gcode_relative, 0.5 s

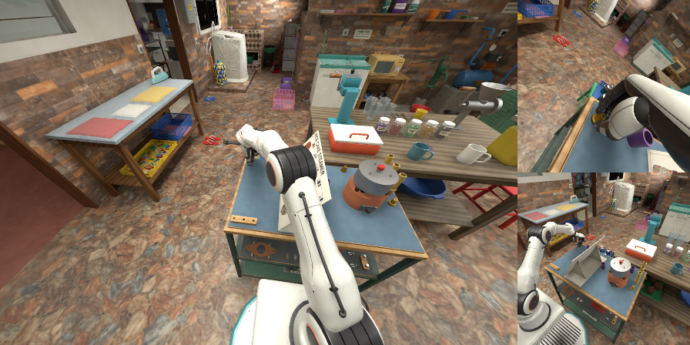R 805 320 43, 0 0 -100, 100 -1 0, 10, tips 21 48 176, 33 82 178, 9 78 178, -14 57 90, -30 56 81. Base. Camera 23 168 730, 70 9 -71, 13 -99 0

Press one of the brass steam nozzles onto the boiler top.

G91 G1 X0.0 Y-0.3 Z25.0 A0.0 B0.0 C0.0 S0.0
M100 (thumb) 1.2 7.4 -2.3
M100 (index) -0.3 -4.2 -1.6
M100 (middle) -1.0 -4.4 -1.1
M100 (ring) 0.2 0.9 -7.0
M100 (little) -0.4 1.9 -5.4
